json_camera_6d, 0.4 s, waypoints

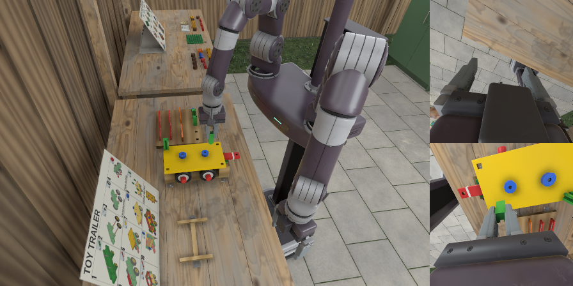R -15 -34 1100, -4 72 69, -99 8 -13, 19. L 199 260 768, -3 73 69, -41 -63 65, 94. Base. Camera 1693, 3 -72 -69
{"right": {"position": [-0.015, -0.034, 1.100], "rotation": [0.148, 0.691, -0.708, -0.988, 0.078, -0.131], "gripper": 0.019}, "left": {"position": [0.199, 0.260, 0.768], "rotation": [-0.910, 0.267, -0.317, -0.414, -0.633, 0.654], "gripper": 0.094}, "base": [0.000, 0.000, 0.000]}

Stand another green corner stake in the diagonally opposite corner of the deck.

{"right": {"position": [0.029, 0.019, 1.051], "rotation": [0.153, 0.683, -0.714, -0.988, 0.082, -0.132], "gripper": 0.000}, "left": {"position": [0.200, 0.260, 0.769], "rotation": [-0.910, 0.267, -0.317, -0.414, -0.634, 0.653], "gripper": 0.094}, "base": [0.000, 0.000, 0.000]}
